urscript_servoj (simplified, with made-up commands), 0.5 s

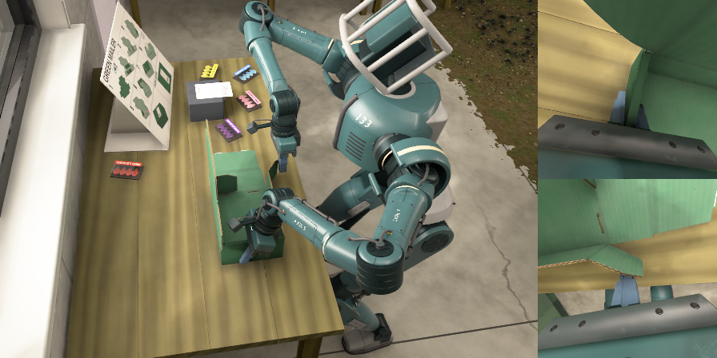R joints 110 28 -105 131 -81 67 -82, 290 -40 51, 0 14 -99, 3 -99 -14, 0. L joints 112 56 -120 126 70 -66 74, 441 223 22, 38 0 -92, 0 -100 0, 9. Torso joints 264. Base. Camera 556 978 1111, -15 -67 -73, -98 19 3
right: servoj([1.9271, 0.4910, -1.8302, 2.2843, -1.4050, 1.1702, -1.4383])
right: rq_move(255)
left: servoj([1.9464, 0.9826, -2.0968, 2.1989, 1.2226, -1.1506, 1.2961])
left: rq_move(234)
set_torso([0.264])
set_base([0.000, 0.000, 0.0000])

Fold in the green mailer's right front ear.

right: servoj([1.8941, 0.5827, -1.8447, 2.1569, -1.3820, 1.2136, -1.6578])
left: servoj([1.9319, 0.9822, -2.1063, 2.2041, 1.1727, -1.1394, 1.3305])
left: rq_move(236)
